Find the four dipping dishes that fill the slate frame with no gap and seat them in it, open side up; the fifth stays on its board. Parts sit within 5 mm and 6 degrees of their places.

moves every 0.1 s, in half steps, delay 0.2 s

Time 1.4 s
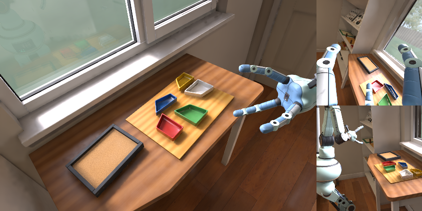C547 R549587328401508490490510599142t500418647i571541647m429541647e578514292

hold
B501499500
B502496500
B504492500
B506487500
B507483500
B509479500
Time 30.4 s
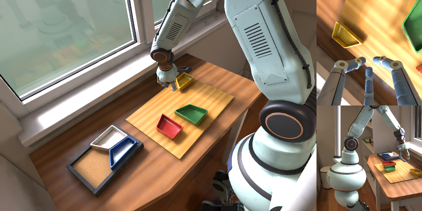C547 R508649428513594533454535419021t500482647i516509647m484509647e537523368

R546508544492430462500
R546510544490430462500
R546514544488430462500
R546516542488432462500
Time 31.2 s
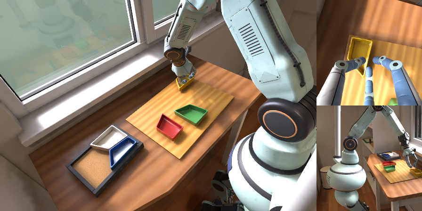C547 R528654446528588538562513423021t500482647i516509647m484509647e538529379

R506504504498492494500
hold
R500502500
hold
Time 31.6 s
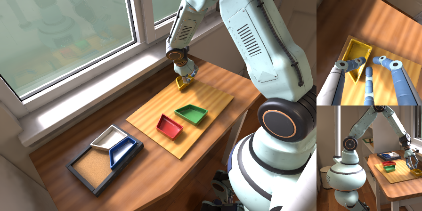C547 R530655447530587538567510426021t500482647i516509647m484509647e538530380

hold
R498502500
R496506500500500502500
R494512500
R496520500
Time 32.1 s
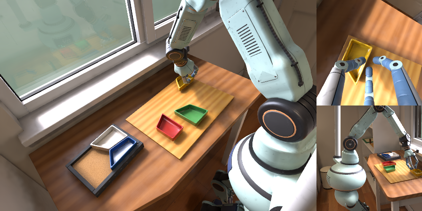C547 R529655447530587538567510426021t500482647i516509647m484509647e537530380

R496526500500498500500
R498526500
R500524500
R500520500
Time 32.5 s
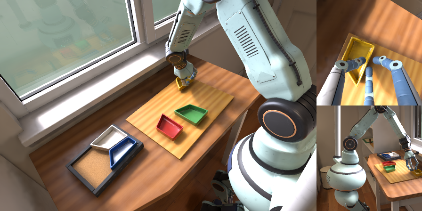C547 R529660447529588538567510427021t500482647i516509647m484509647e535533383

R500514500
R500506500
hold
hold
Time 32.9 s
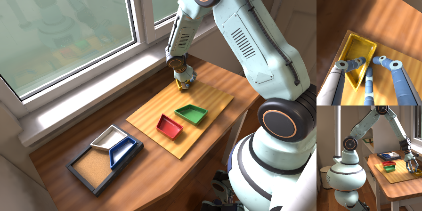C547 R529664447529588539567510427021t500482647i516509647m484509647e534535384

hold
Rt500506500i495497500m505497500
hold
Rt500506500i495497500m505497500
Rt500506500i495497500m506497500
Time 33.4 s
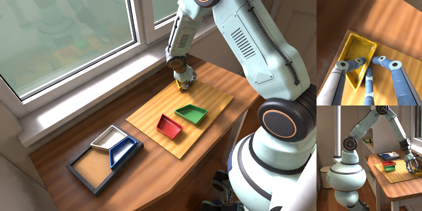C547 R529664447529588539567510427014t500486647i513508647m487507647e534535384

Rt500504499i495497499m506497499
Rt500500499i495497499m506496499
Rt500502498i498499499
Rt500515493i486492491m514490490
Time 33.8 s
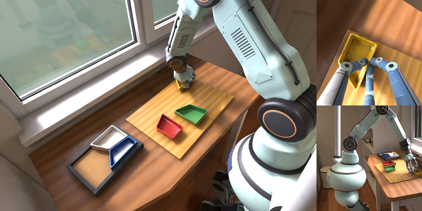C547 R529664447529588539567510427006t500488647i509505647m491506648e534535384

Rt500526485i475485479m525484478
Rt500532478i468480469m532479467
R500484500m530479469
R500458500t500529479i469480469m531479468
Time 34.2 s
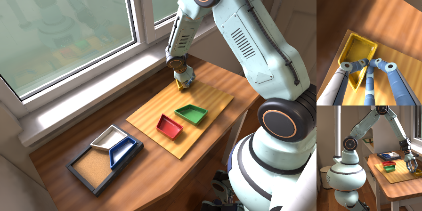C547 R529664447529588539567510427000t500491646i506505645m496506646e534535384

R498442496500502500500
R496444492500504500500
R484454480500512500500
R468466462500524500500
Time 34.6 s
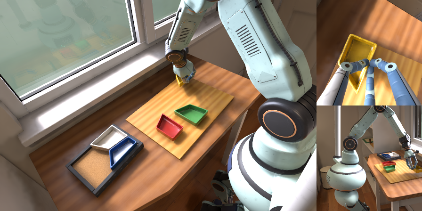C547 R528653446529588538566510426000t500491646i506505645m496506645e538529379

R450478444500538500500
R436490424500552500500
R426498414498560500500
R420502410498562500500
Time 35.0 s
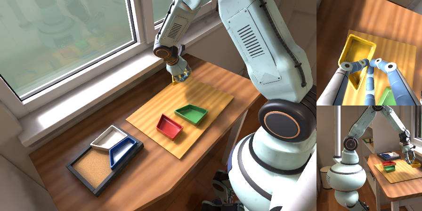C547 R518648435538588529544511411000t500491646i506505645m496506645e533528374

R420502412500562500500
R418500412500566500500
R416500412498568500500
R416502414498568500500
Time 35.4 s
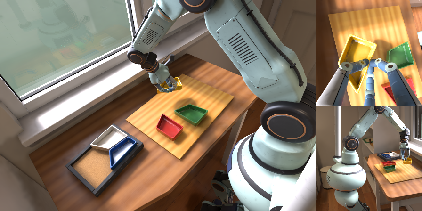C547 R501648415547588509498511401000t500491646i506505645m496506645e522534371

R416502416498568500500
R416500414498570500500
R416500416498572500500
R416502418500574500500
